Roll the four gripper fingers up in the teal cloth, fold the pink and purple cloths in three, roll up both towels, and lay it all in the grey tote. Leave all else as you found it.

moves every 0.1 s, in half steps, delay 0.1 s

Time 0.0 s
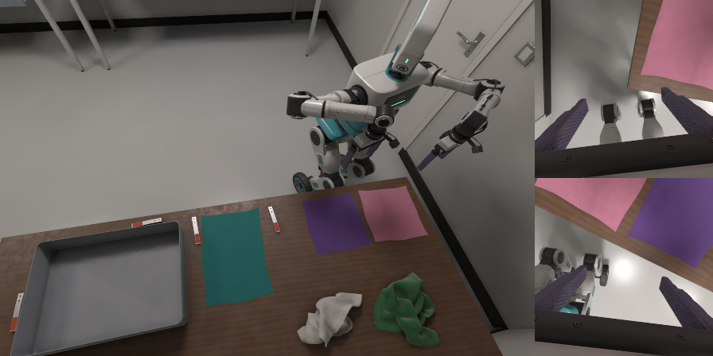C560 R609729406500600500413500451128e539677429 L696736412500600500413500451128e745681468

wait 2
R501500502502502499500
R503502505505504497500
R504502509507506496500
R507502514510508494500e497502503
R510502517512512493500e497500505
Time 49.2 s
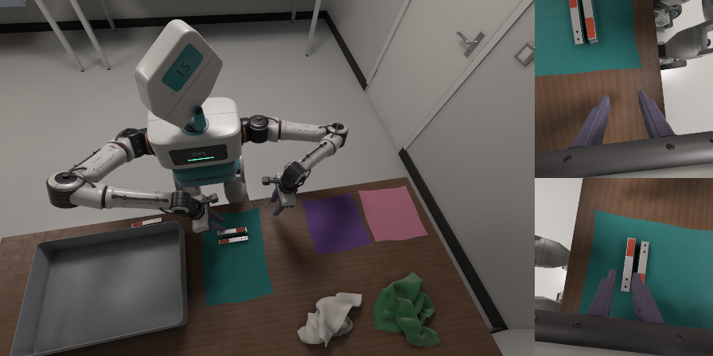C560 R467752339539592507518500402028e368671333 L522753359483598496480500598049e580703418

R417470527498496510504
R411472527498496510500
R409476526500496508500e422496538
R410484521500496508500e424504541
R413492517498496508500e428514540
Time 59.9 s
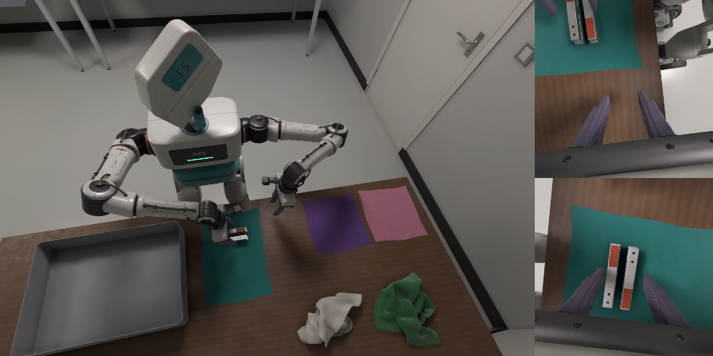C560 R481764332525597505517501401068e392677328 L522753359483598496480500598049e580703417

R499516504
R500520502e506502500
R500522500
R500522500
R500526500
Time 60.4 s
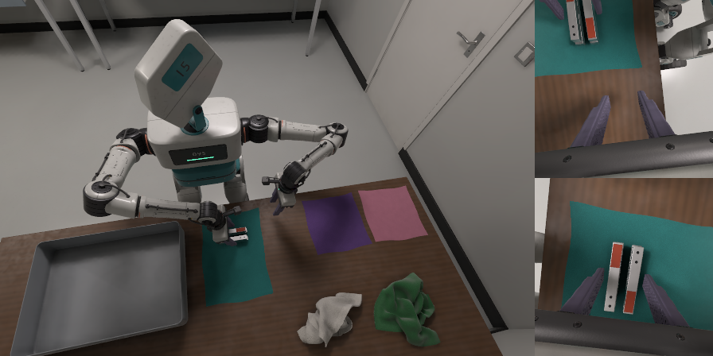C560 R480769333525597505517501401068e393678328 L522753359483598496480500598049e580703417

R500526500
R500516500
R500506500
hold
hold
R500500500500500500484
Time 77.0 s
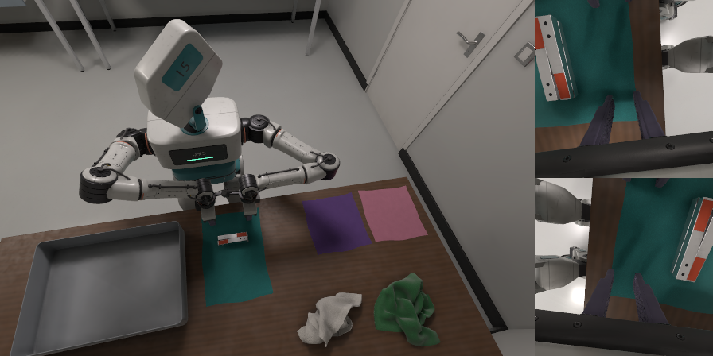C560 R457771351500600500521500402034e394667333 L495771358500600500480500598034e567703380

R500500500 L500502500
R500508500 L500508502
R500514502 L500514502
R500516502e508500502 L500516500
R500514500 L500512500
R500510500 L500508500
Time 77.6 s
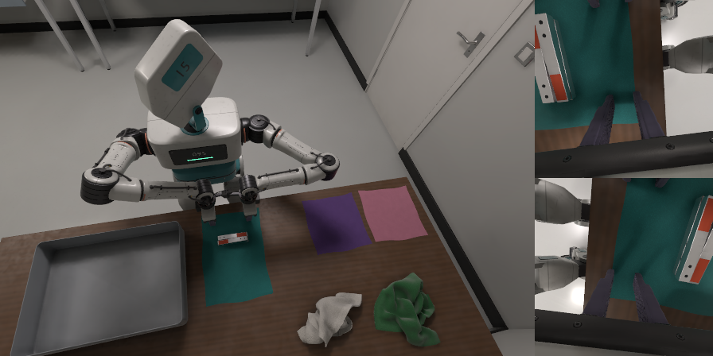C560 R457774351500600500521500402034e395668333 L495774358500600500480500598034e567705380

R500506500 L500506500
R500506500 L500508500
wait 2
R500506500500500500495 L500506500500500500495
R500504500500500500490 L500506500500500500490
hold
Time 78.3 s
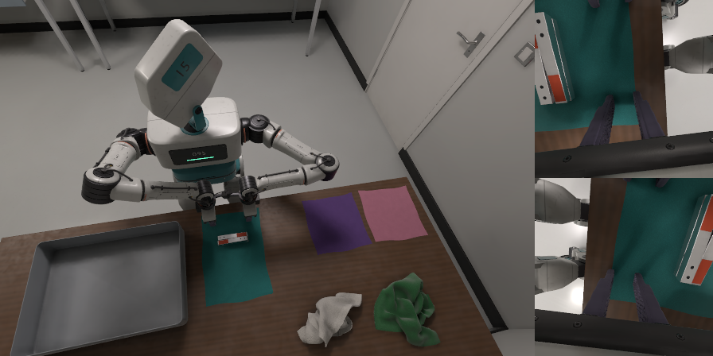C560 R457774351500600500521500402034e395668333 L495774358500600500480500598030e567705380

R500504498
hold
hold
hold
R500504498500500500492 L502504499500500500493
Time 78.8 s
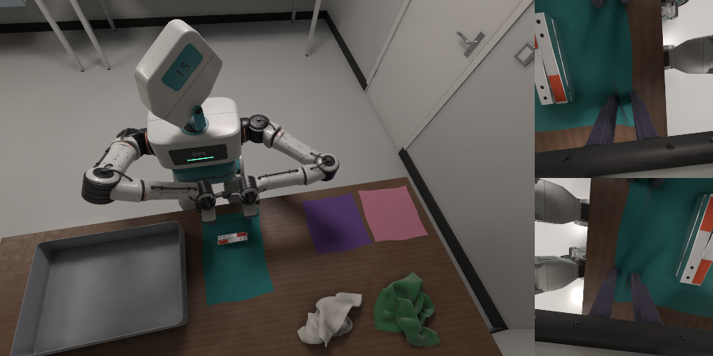C560 R457774351500600500521500402024e395668333 L495774358500600500480500598024e567705380

hold
R501504496500500500494 L501504496500500500490
R501504494 L501504494500500500490
R500504494500500500497 L501504494500500500490
R500504494 L501504494500500500493
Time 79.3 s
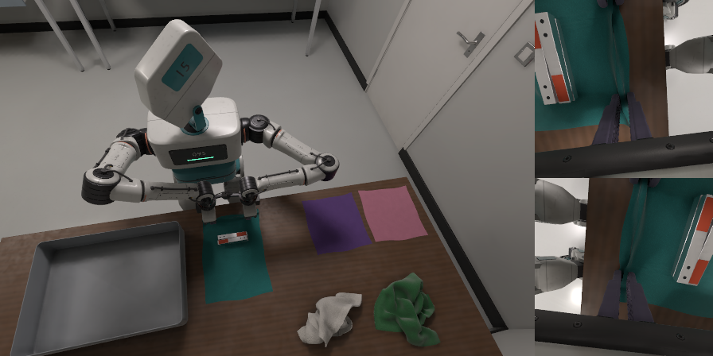C560 R457774350500600500521500402007e395669333 L495774357500600500480500598013e567706380

R500504494 L504504493500500500494
R500504492 L504504493
R500504492 L502504492
R500504494 L501504494
R500504494 L503504495
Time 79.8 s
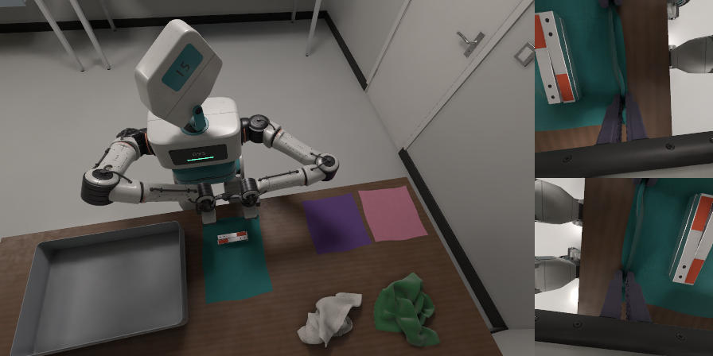C560 R458774349501600500521500402007e394669332 L495774356500600500480500598007e567706380

R500504494 L503504495
R500504494 L501504494
R500504494 L501504494
R500504494
hold
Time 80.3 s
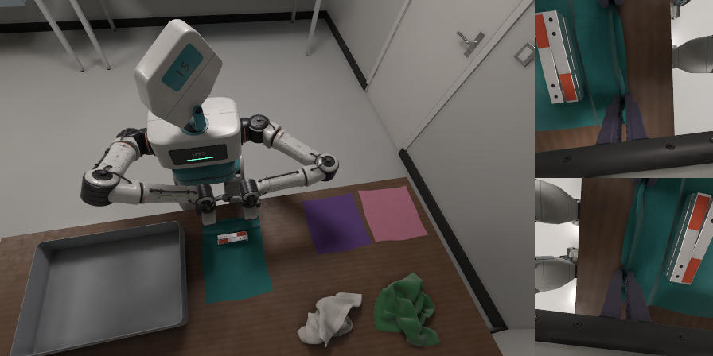C560 R458774348501600500521500402007e394670332 L496774355500600500480500598007e567706380

hold
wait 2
R499492498 L502494499
R499482496 L502484499
R501476494500500500495 L500476498
R502474492 L500472498
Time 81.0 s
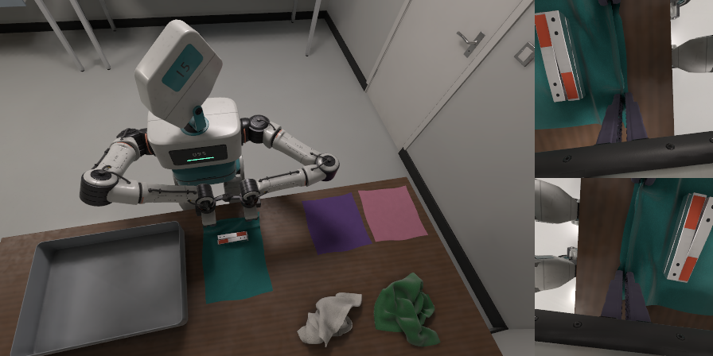C560 R458771347500600500521500402006e393669332 L496772354500600500480500598007e567704380

R503472486504500501500 L500472492504500501500
R504470483508500502500 L502470484508500502500
R503474480510500502500e493504496 L503474478510500501500
R501484486508500502500 L503484486508500500500
hold
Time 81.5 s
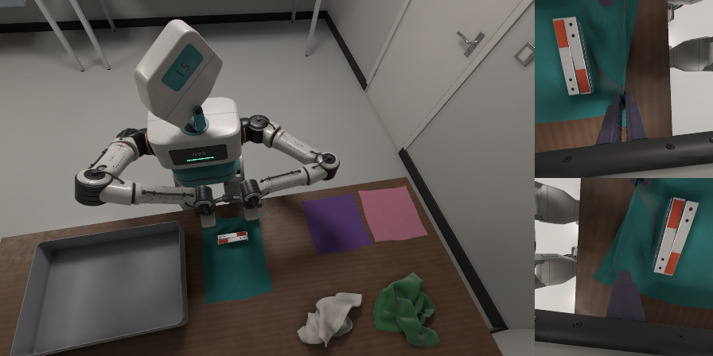C560 R459764343499600506521506402000e390669332 L496764351499600506480494598007e565701378

L500500498
hold
hold
R500500500 L500500500
R500500500500500500512
R499502504 L500504502
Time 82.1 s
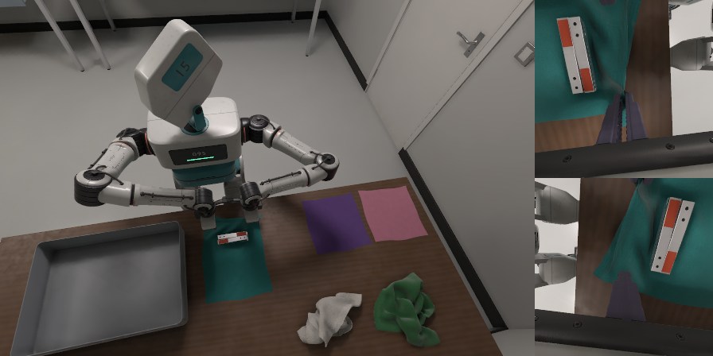C560 R459764343499600506521507402000e390669332 L497764351499600506480493598007e565701378

R498506510498500500524 L499512506498500500500
R497510514496500499500 L498516510496500499500
R498510516494500499512 L497516512496500499500
R498508516 L499518510496500499500
R496508516496500499512 L499518510496500501500
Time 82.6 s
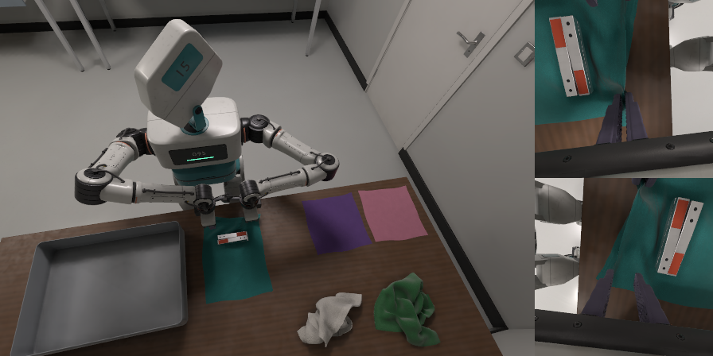C560 R458766346500600503521503402036e391668332 L496768353500600503480497598007e566703379

R497510514496500499500 L498516508494500500500
R499510514496500499500 L498516510
R498506510 L498512508498500500500
hold
hold
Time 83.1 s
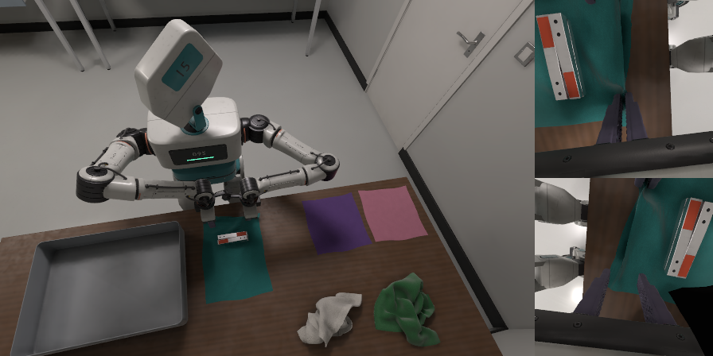C560 R457768349500600500521500402048e392667333 L496771355500600500480500598007e567705380

R502502500
R506514501
R508524500
R506524500
R504520501498500501500e518500502
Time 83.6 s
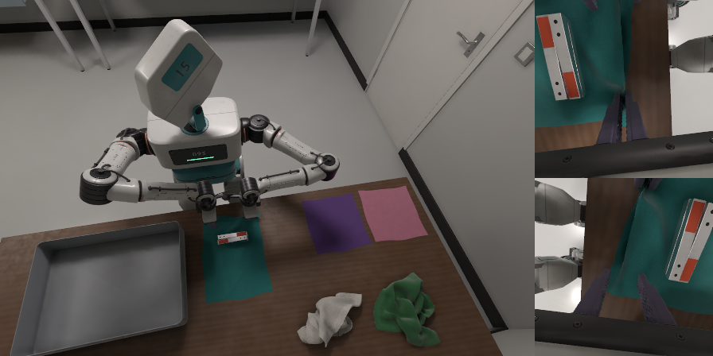C560 R459772349500600501521501402048e394669332 L496771355500600500480500598007e567705380

R502516500
R502510500
R500508500
L500502500
hold
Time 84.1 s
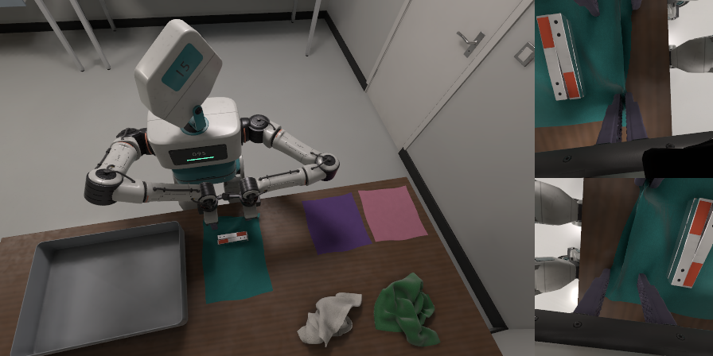C560 R459774349500600500521500402048e397669332 L496771355500600500480500598007e567705380

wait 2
R499504498500500500494
R499504496500500500490
hold
R501504496500500500490
R501504494
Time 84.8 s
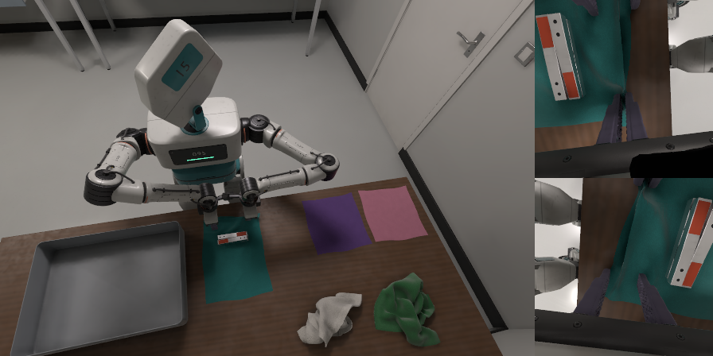C560 R459774349500600500521500402048e396669332 L496771355500600500480500598007e567705380

R500504494
R500504494500500500490
R500504494500500500490
R500504494500500500490
R499504496500500500490
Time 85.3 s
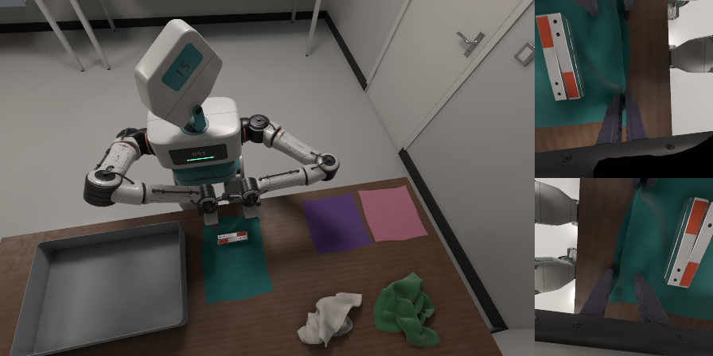C560 R460774348500600500521500402028e396670332 L496771355500600500480500598007e567705380

R499504496500500500490
R499504496500500500490
R501504496500500500491
R500504498500500500494
hold
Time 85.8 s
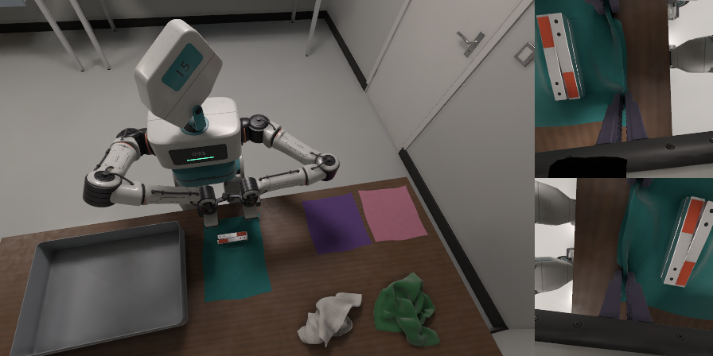C560 R460774347500600500521500402006e395670332 L496771355500600500480500598007e567705380

hold
hold
R499504498
R499504498500500500490
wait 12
R500494500 L500494498
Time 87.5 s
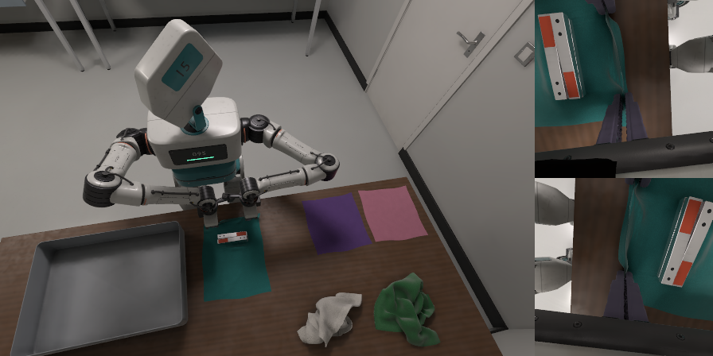C560 R460774346500600500521500402002e395670332 L496771355500600500480500598007e567705380

R502484499 L499488496
R503476495 L500484492
R502476492 L502482490
R503476488504500501500 L503478488504500499500
R503476486508500502500 L502476482506500500500
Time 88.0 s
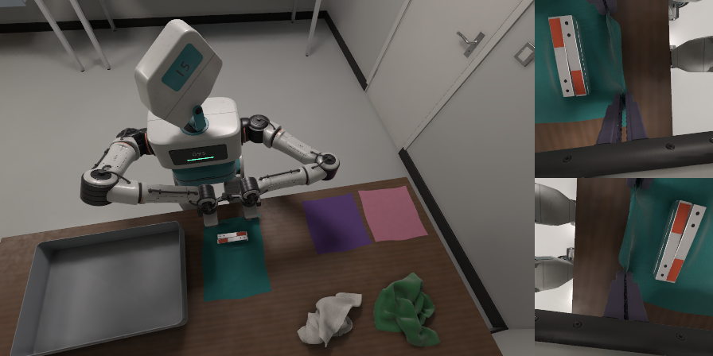C560 R460768345500600501521501402002e393669332 L496767353500600501480499598007e566703379

R504480483510500502500 L504476476510500502500
R505484481512500503500 L506478477514500503500
R503488480514500503500e500512494 L506484477514500503500
R503490480512500503500 L504488474512500503500
R504492483512500503500 L504492474512500503500
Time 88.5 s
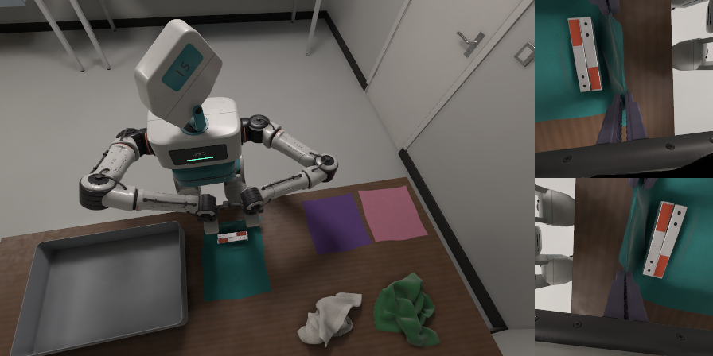C560 R461764339498599512521513403002e392672330 L497761346497599513480487597007e563701376

R504492483512500503500 L504494474512500501500
R503494480514500503500 L507496473512500501500
R505498481516500504500 L507496473514500503500
R505502479518500502500 L505502472517500504500
R503504478520500503500 L505508472520500503500
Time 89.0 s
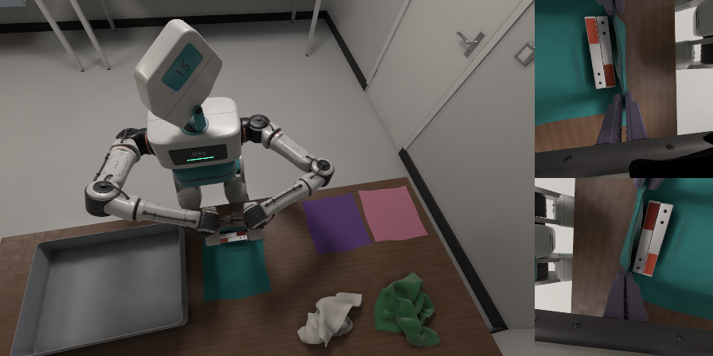C560 R463763334495596526520527406002e394680327 L499760339494596527481473594007e559703370

R503506480521500505500 L504512474522500503500e473504475
R505506481521500505500 L505514479522500503500e471498474
R504506483519500505500 L505512481518500502500e473498477
R503508486516500504500 L502512484514500503500e478498482
R502510490512500503500 L503514488512500503500e478500482
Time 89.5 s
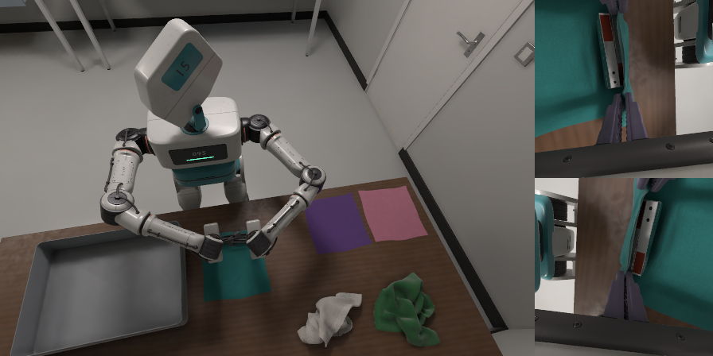C560 R464764329491589544518545413002e401690326 L500764333491589544482455587007e551703363

R501506494510500502500 L502512492510500502500e481498485
R501502496506500501500 L501506496
hold
hold
hold
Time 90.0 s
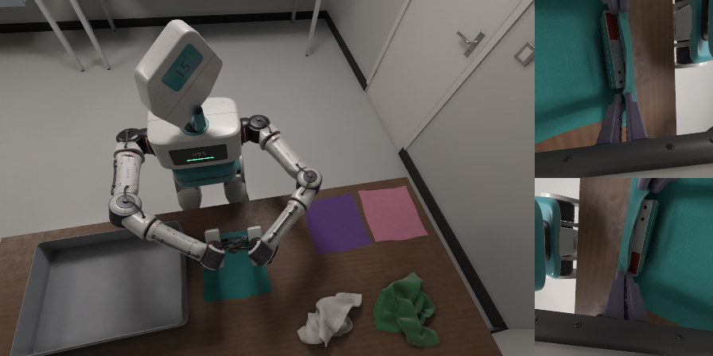C560 R464765328489587548518550415002e404693326 L500765332490587548483451585007e549703362

R498500500
L500500500502500500500
R500500500500500500510 L500500498
R500500498500500500505 L501500496498500500500
R501500496498500500508 L501500496496500499503
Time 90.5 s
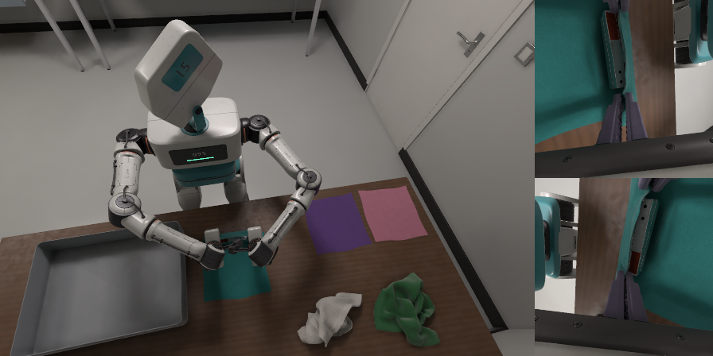C560 R464765328490587548518549415002e403692325 L500765331490587548483450585007e548703362

R501498494496500499500 L501498496494500499500
R502498492492500498517 L501498494492500498512
R502498492490500498500 L502496492490500498500
R502496492488500497514 L502496492488500497509
R502496490486500497500e489474503 L501496490486500497500
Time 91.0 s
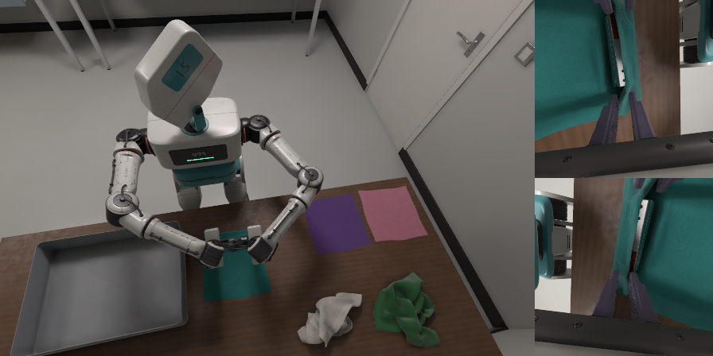C560 R464765326491590542519543412028e402690326 L501765330492591541482458589028e550701363

R503496486483500496506 L501496488484500498506
R503496486483500496500 L503498488482500498500
R504498484484500496500 L503500486484500496500
R503502480484500498500 L502500484486500497500
R504502476486500499500 L505502481486500497500
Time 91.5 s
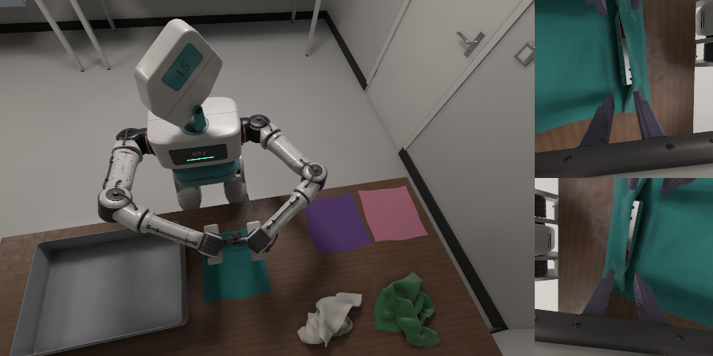C560 R465764322494596527520528406034e399684327 L501764326494596528481472594034e553699365

R506502475486500497500 L505502479484500498500
R507504473484500496500 L503502480484500498503
R504502476484500496500 L502502482484500496500
R503496480484500496504 L504498484484500496505
R502490484484500496500e494472509 L503490486484500498500
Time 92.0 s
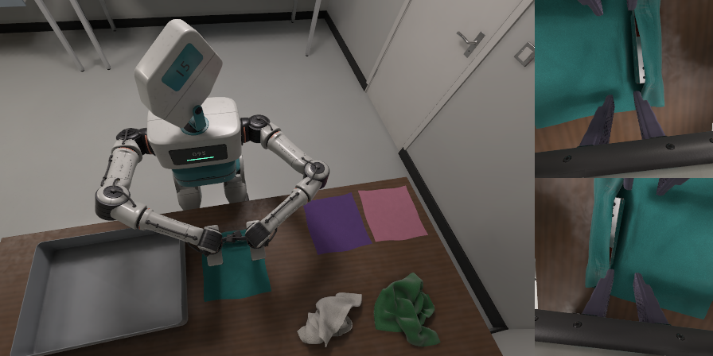C560 R467764315497599513521513403034e398681327 L502764321498599513480487597039e555698367

R503480488483500496510e495466511 L502480490482500498505
R502470490480502497500 L502470492483500496500
R502472492486500499500 L501472494486500497500
R501486496494500499500
hold
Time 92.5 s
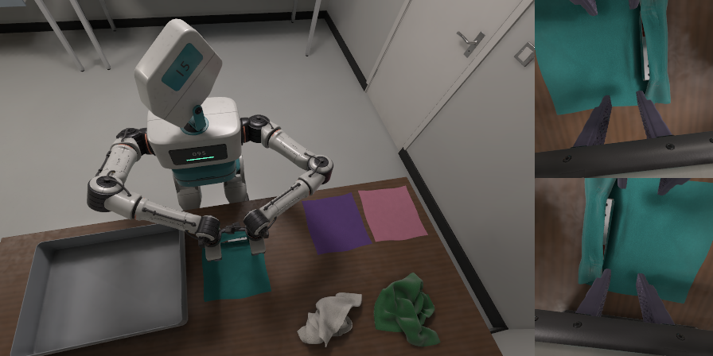C560 R467759313500600500520500402044e396674330 L503759319500600500480500598044e558695370

L500500500
hold
R499496510500500498486 L496496509500500502486e503492505
R499492529501500494500 L487492528499500506500e513490516
R499488543502500492476 L481490541498500508476
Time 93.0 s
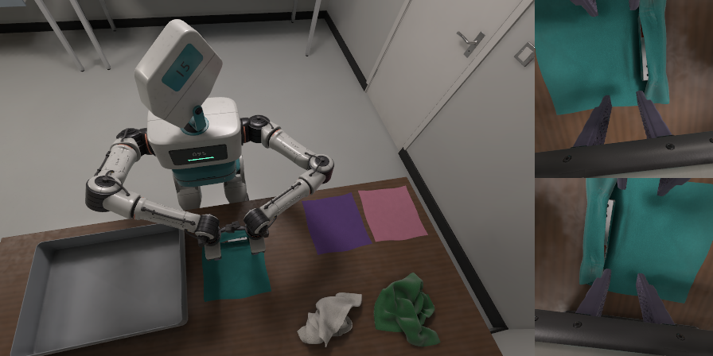C560 R467758316502600500520500402032e394673330 L502758322498600500480500598044e559694372

R500492548502500492500 L481492543498500510500
R501496544502500492491 L481496541499500510487
R499500543502500492500e480488505 L481500541500500508500
R499504545502500492496e484488506 L480504540500500506495
R501506546504500493500e487492503 L480506538499500506500
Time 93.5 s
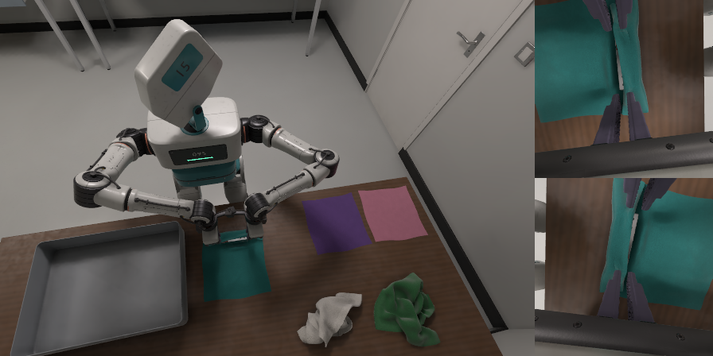C560 R467757328510600501520499402005e388669331 L496757333490600498480500598004e564695378

R501510544503500495495 L480510538499500506495
R499514543501500494500 L480514538500500506500
R500512533 L484512529501500504500
R500504515
R501502504 L498502501
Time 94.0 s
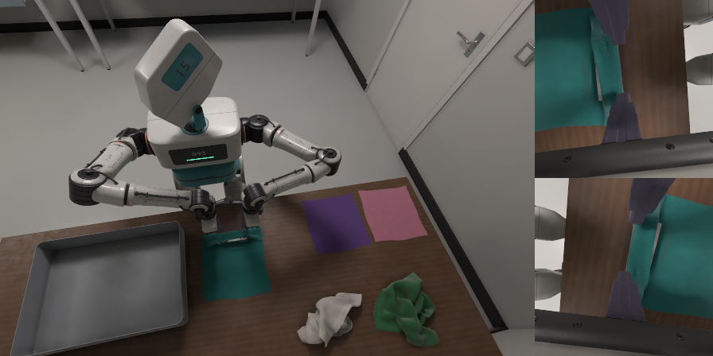C560 R467760337514599502520499402000e387668332 L492760341487599497480500598000e566696381

hold
hold
R503510486 L500510485
R508520475 L497520472
R508522475 L497522472
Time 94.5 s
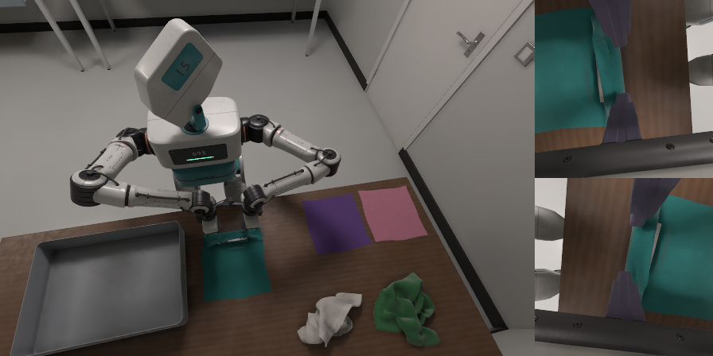C560 R468762335513599503520500402000e388670331 L491762338486599497480500598000e565698379

R504518483 L499518481
R502514490 L501514490
R501510494 L500510494
R500508498 L500508498
R500506500 L500506498
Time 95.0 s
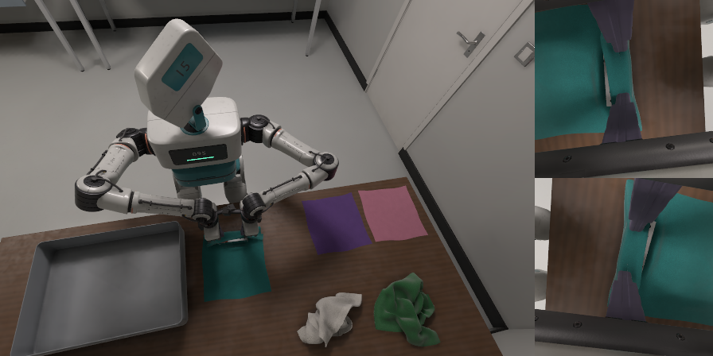C560 R469766332514599503520500402000e389673329 L491766335486599497480500598000e564699377

hold
L500502500
hold
hold
hold
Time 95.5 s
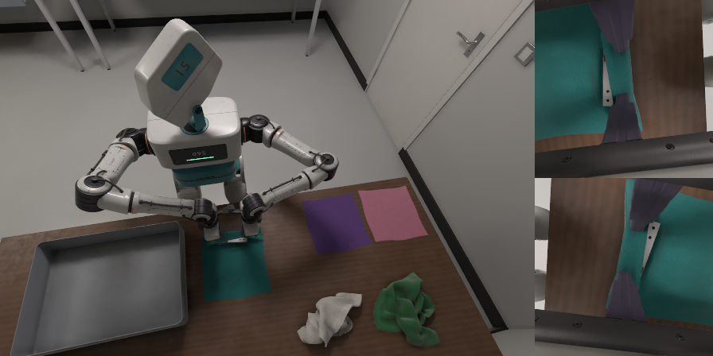C560 R469766332513599503520500402000e389673329 L491766335486599497480500598000e564699377

hold
hold
hold
hold
hold
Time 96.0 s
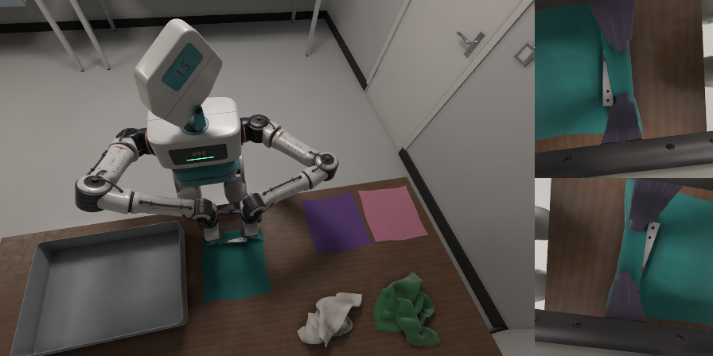C560 R469766332513599503520500402000e389673329 L491766335486599497480500598000e564699377

hold
hold
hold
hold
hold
